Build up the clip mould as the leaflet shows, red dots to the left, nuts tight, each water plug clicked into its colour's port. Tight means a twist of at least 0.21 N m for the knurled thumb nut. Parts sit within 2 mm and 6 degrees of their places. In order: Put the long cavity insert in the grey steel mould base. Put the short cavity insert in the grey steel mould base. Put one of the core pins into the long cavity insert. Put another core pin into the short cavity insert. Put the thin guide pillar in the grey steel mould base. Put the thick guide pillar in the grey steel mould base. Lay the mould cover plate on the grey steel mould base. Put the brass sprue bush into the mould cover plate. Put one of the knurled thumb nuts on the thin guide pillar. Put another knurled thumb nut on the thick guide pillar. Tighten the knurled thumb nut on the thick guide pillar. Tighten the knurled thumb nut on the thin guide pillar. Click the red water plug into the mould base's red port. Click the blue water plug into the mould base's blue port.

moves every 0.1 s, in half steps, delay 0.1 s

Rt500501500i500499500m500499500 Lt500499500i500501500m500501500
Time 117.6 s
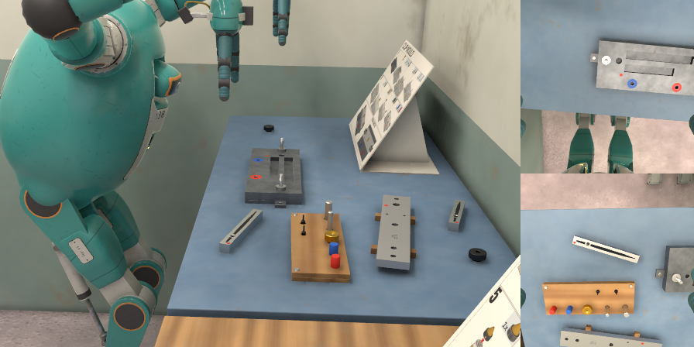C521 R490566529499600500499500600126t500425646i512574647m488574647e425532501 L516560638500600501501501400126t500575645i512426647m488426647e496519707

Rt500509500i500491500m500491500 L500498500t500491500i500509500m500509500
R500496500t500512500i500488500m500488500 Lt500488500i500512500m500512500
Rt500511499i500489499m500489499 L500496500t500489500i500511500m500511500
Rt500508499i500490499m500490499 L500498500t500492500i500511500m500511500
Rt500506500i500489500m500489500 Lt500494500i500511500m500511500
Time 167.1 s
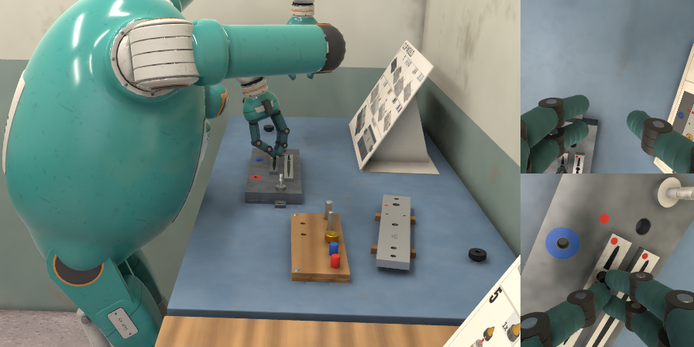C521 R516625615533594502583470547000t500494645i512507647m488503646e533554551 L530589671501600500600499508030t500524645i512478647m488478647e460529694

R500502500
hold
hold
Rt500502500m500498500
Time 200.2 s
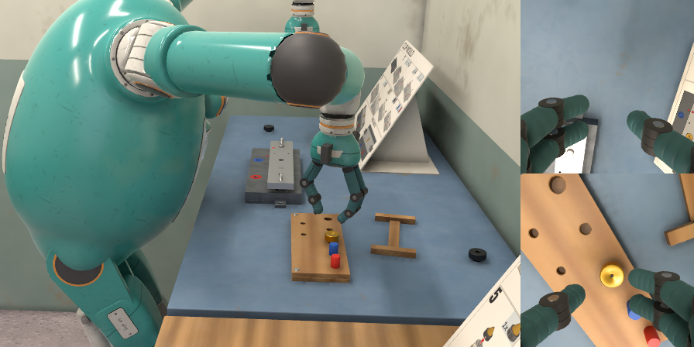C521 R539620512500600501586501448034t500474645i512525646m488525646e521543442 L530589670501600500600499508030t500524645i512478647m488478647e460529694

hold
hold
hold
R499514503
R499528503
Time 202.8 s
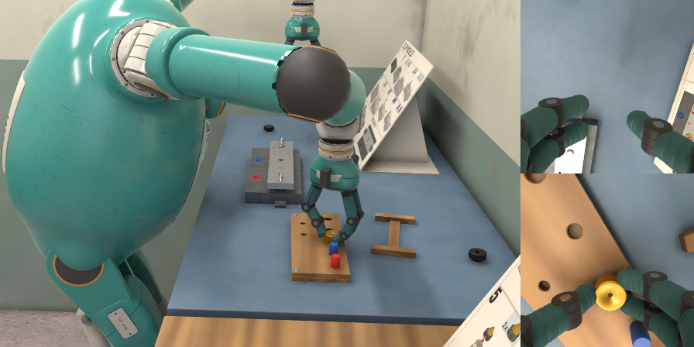C521 R539630512500600500586500448016t500484644i512516646m488517646e522548443 L530589671501600500600499508030t500524645i512478647m488478647e460529694

R500448504
R497422521500494500500
R489416547500484500500
R482438587500472500500
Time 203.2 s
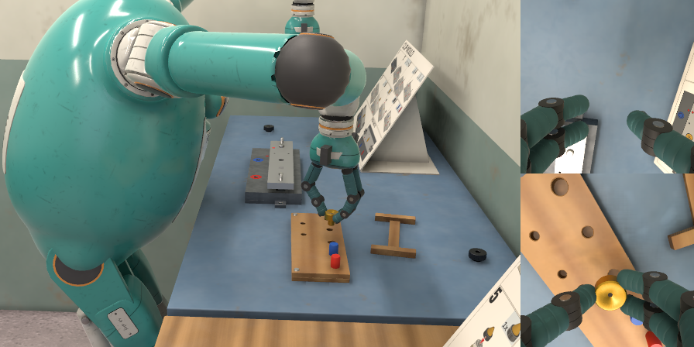C521 R538618515500600501587500451016t500484644i512516646m488517646e522544443 L530589671501600500600499508030t500524645i512478647m488478647e460529694

R474470617498462501500t500518493e587516598
R472490631498458501500e591524625
R471496634500456500500e579524637
R469500633502456499500i500486495m500484494e563522640
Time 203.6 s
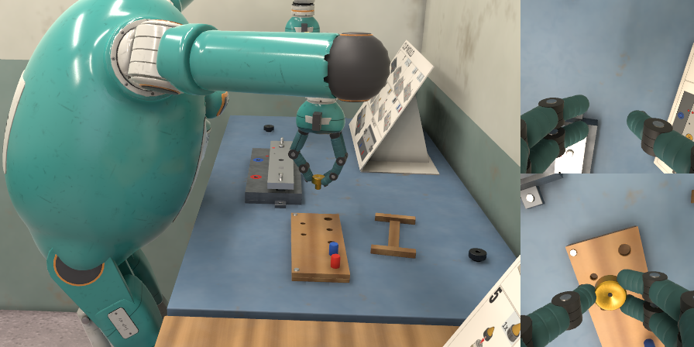C521 R533611540500600500597500477016t500483644i512516646m488517646e537546462 L530589671501600500600499508030t500524645i512478647m488478647e460529694

R469502633502458499500t500517493e547518644
R469498635502456499500
R470500632501456502500t500516493i500487495m500485494
R470500632501456502500t500515494i500488496m500486495
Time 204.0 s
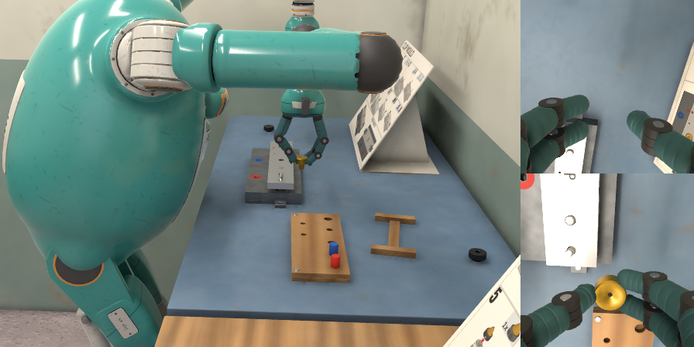C521 R527611568500600500600500510016t500483645i512516646m488517646e548550494 L530589671501600500600499508030t500524645i512478647m488478647e460529694

R470500630502458499500
R471502625504460498500
R474506612502464499500
R484520577502474499500t500514494
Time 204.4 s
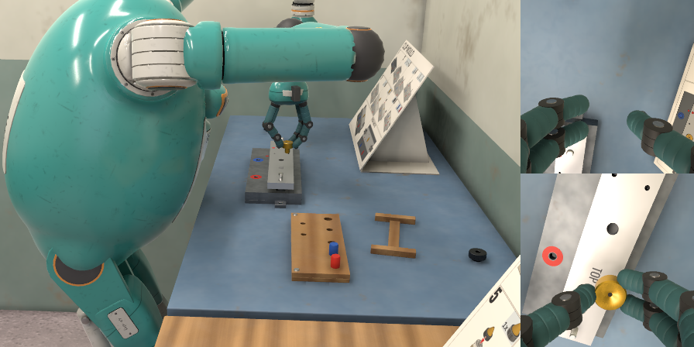C521 R521612596500600499592500539016t500483645i512516646m488517646e546552523 L530589671500600500600499508030t500524645i512478647m488478647e460529694

R492534539502486499500i500489496m500487495
R500528513
hold
R500500500
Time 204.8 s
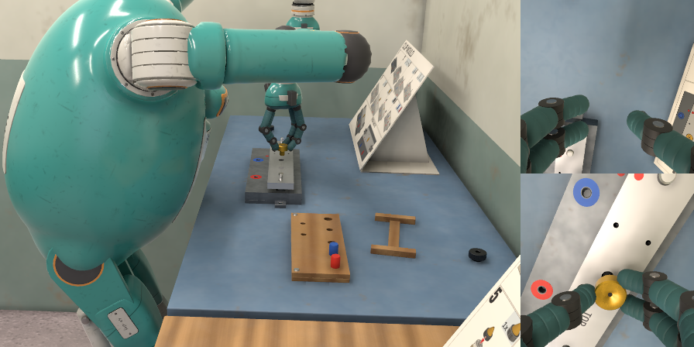C521 R519617604500600499588500548016t500483645i512516646m488517646e543555534 L530589671500600500600499508030t500524645i512478647m488478647e460529694

hold
hold
hold
R497508499
R496516500499500498500
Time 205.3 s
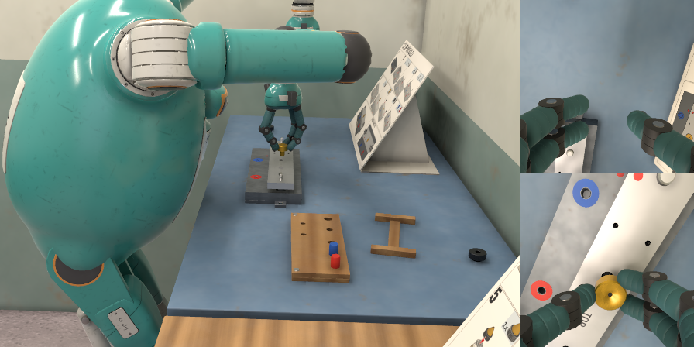C521 R519617604500600500588500547016t500483645i512516646m488517646e543555534 L530589671501600500600499508030t500524645i512478647m488478647e460529694

R496516500
R500514500
R502514499
R500516500
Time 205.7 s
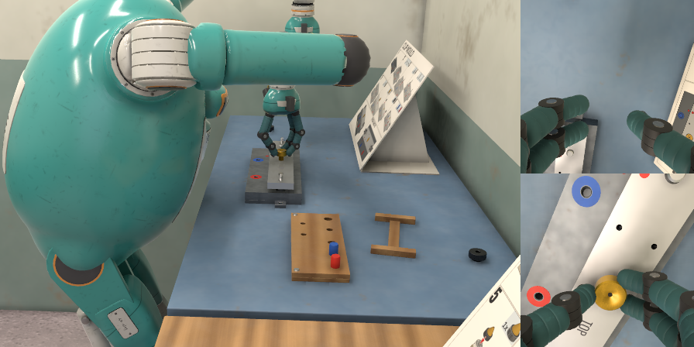C521 R518621604501600499588499547016t500483645i512516646m488517646e542556534 L530589671501600500600499508030t500524645i512478647m488478647e460529694

hold
hold
R500500500
hold
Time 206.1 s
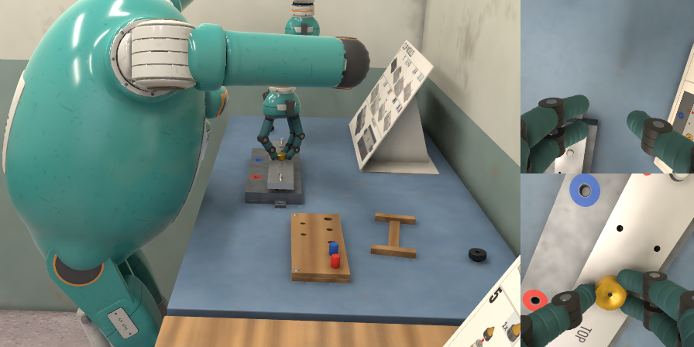C521 R518622604501600499588499547016t500483645i512516646m488517646e542557534 L530589671501600500600499508030t500524645i512478647m488478647e460529694

hold
Rt500507498i500494498m500493498
Rt500499500i500499500m500499500
Rt500499500i500502500m500502500
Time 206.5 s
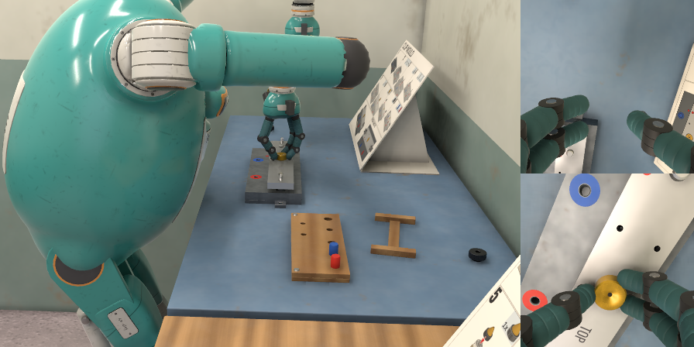C521 R518622604501600499588499547017t500483645i512516646m488517646e542557534 L530589671501600500600499508030t500524645i512478647m488478647e460529694

Rt500498500i500503500m500503500
Rt500497500i500504500m500504500
hold
Ri500503500
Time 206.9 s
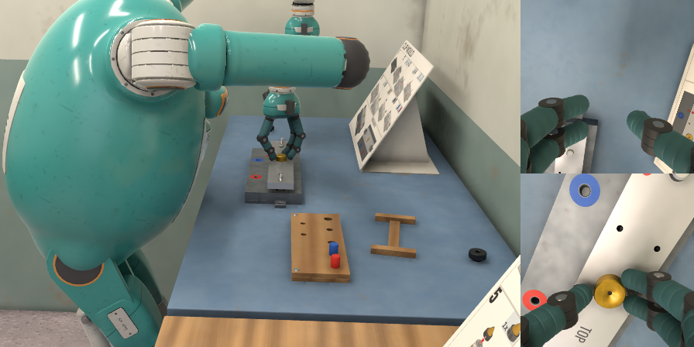C521 R518622604501600499588499547024t500479645i512520647m488521647e542557534 L530589671501600500600499508030t500524645i512478647m488478647e460529694

Rt500498500m500501500
Ri500502500m500501500
Rt500498500
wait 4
R502474499
R507452492500502500500t500496500i500504500m500504500
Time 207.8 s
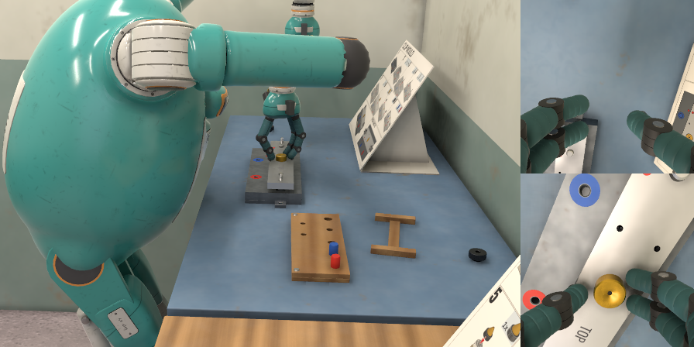C521 R518622604501600499588499547030t500476645i512523647m488523647e542557534 L530589671501600500600499508030t500524645i512478647m488478647e460529694

R534458464500512500500t500495500i500505500m500505500
R563478428498522501500
R585492404500528500500
R590498397500532500500
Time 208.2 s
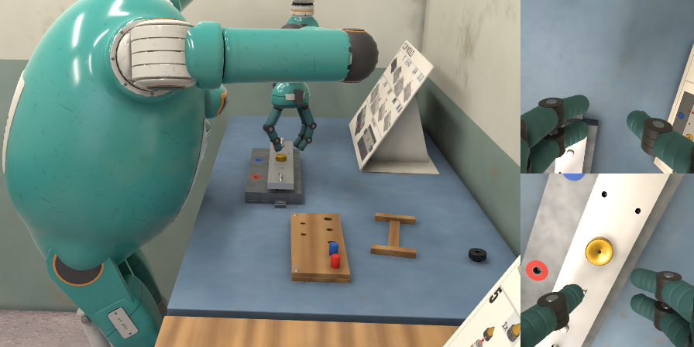C521 R523615598501600499591499542037t500472645i512526647m488526647e546553525 L530589671501600500600499508030t500524645i512478647m488478647e460529694

R591502394500532500500
R593502393500532500500
R593502393500532500500
R594500395498532501500
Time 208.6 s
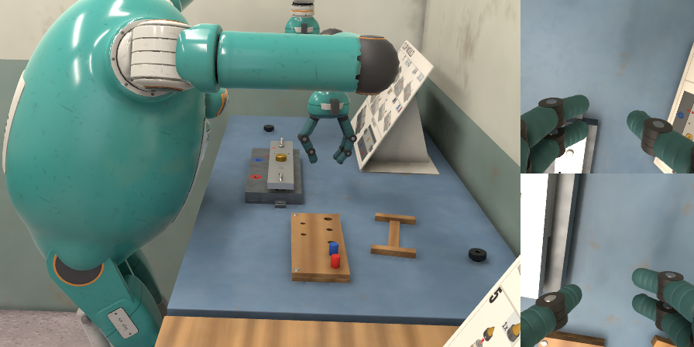C521 R545614573501600500598499517039t500471645i512528647m488528647e549552499 L530589671501600500600499508030t500524645i512478647m488478647e460529694

R594500395498532501500e482486411
R593502393500532500500e479486419
R593502393499532498500
R591502394497532499500
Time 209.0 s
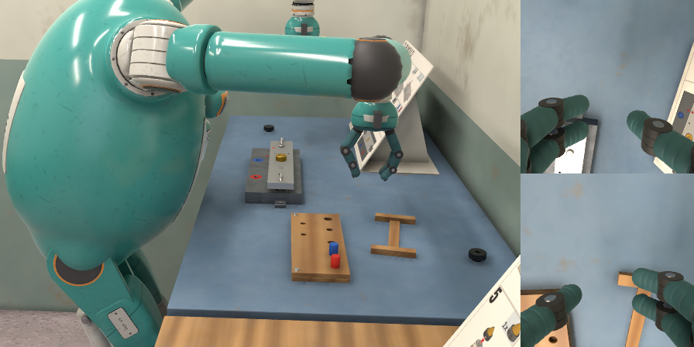C521 R564614550500600500600500493039t500471645i512528647m488528647e545550479 L530589671501600500600499508030t500524645i512478647m488478647e460529694

R592498396500534500500
R593502393500534500500
R593502393499532498500
R589504395499530498500
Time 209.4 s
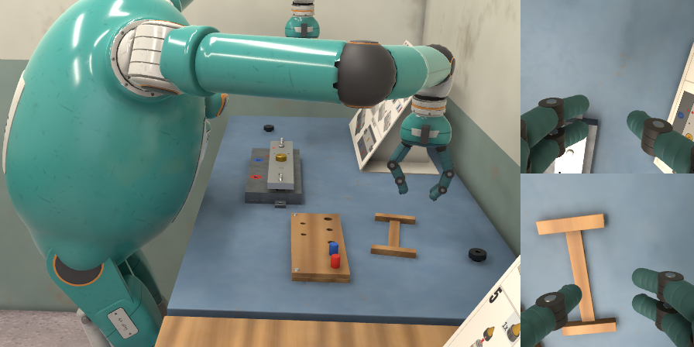C521 R584614528500600500595500469039t500471645i512528647m488528647e540550468 L530589671501600500600499508030t500524645i512478647m488478647e460529694

R579518406499528498500
R567536423497524499500
R540552454498514501500
R517554481499506498500
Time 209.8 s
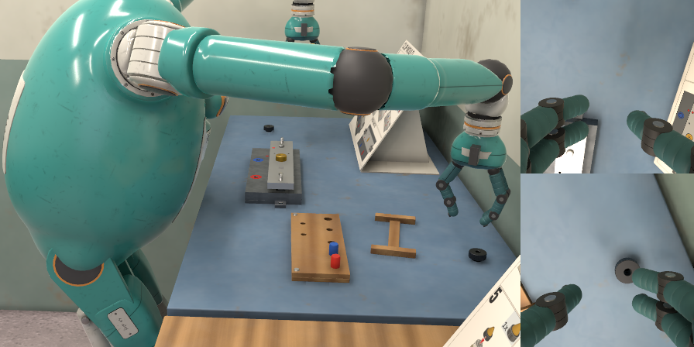C521 R599617509500600501588500452040t500471645i512528647m488528647e540552466 L530589671501600500600499508030t500524645i512478647m488478647e460529694

R503534496
hold
R499500503500500500500
hold
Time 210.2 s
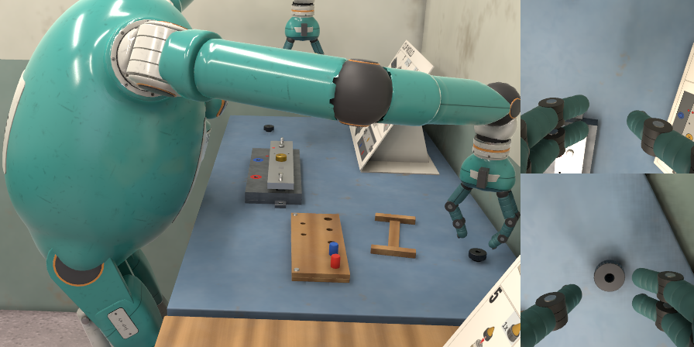C521 R603625505500600500585500448040t500471645i512528647m488528647e540556467 L530589671501600500600499508030t500524645i512478647m488478647e460529694

hold
R501516502
R503532501
R502538499
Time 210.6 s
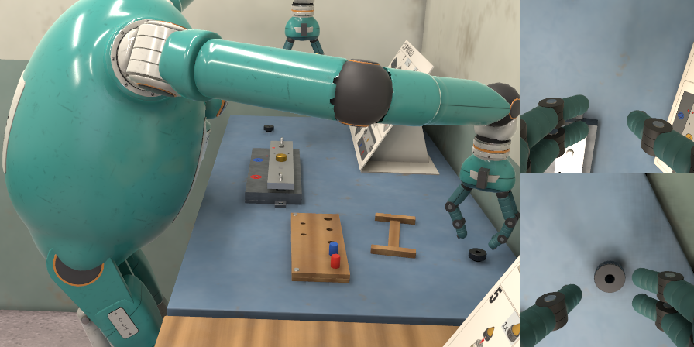C521 R603626505500600500585500448040t500471645i512528647m488528647e540556468 L530589671501600500600499508030t500524645i512478647m488478647e460529694

R502532499
R500520500
hold
hold
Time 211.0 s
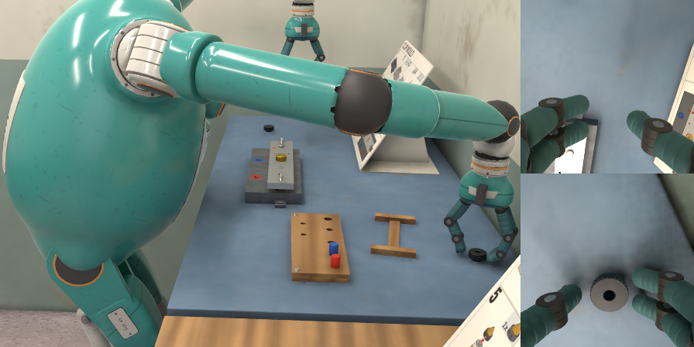C521 R604633505500600500585500448040t500471645i512528647m488528647e541560469 L530589671501600500600499508030t500524645i512478647m488478647e460529694

Rt500504500i500496500m500495500
Rt500511500i500489500m500494500
Ri500495500
Rt500505500i500495500m500494500
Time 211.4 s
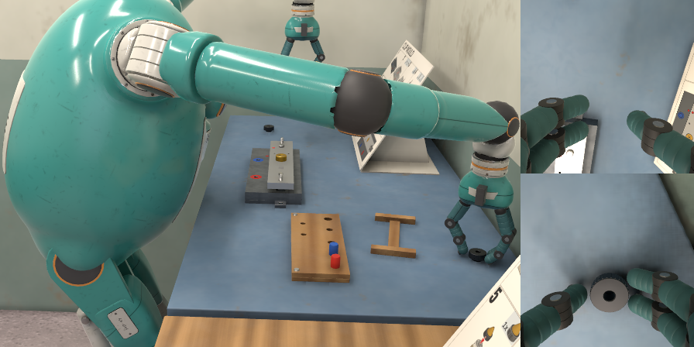C521 R604633505500600500585500448028t500478645i512522647m488523647e540560469 L530589671501600500600499508030t500524645i512478647m488478647e460529694

Rt500499500i500496500m500494500
Rt500507497i500493498m500494498
Rt500515494i500489496m500491496
Rt500518493i500489496m500491496
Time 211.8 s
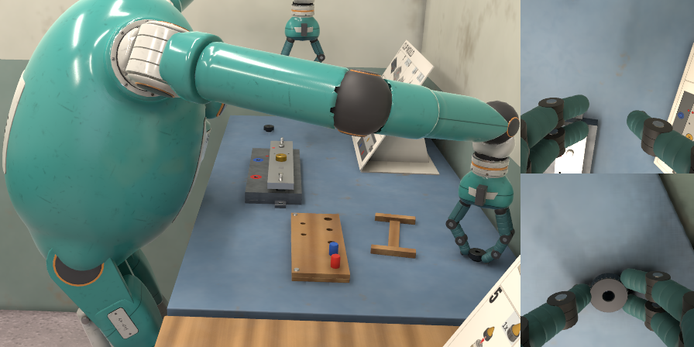C521 R604633505500600500585500448021t500480645i512518647m488519647e540560469 L530589671501600500600499508030t500524645i512478647m488478647e460529694

Rt500516494m500490496
Rt500514495
hold
Rm500490497
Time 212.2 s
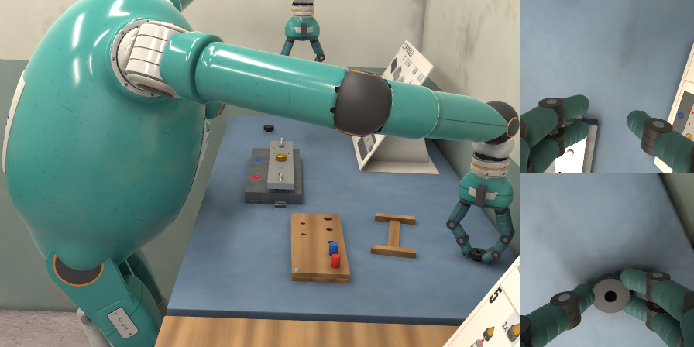C521 R604633505500600500585500448019t500482645i512518646m488519646e540560469 L530589671501600500600499508030t500524645i512478647m488478647e460529694

Rt500513495
hold
hold
R500476500t500512495m500491497
